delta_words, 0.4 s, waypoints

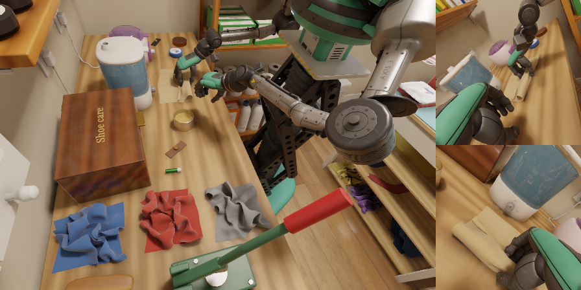R -90 596 825, -8 100 -1, -96 -8 -28, 18, tips 15 24 126, 21 59 126, 4 55 127, -12 60 122, -28 55 110. L 19 513 641, -18 97 16, 72 24 -65, 24, tips 15 -27 125, 21 -67 126, 4 -67 125, -13 -67 122, -27 -69 109. Base. Camera 614, 7 78 63, 100 -10 0

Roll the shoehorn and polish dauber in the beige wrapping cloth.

R right 0 tipleft 1 close 17t501517496i499493498m500493497r499500500l500496499 L left 1 open 1t500500500i501500499m500500500r500500500l500500500 B500500500
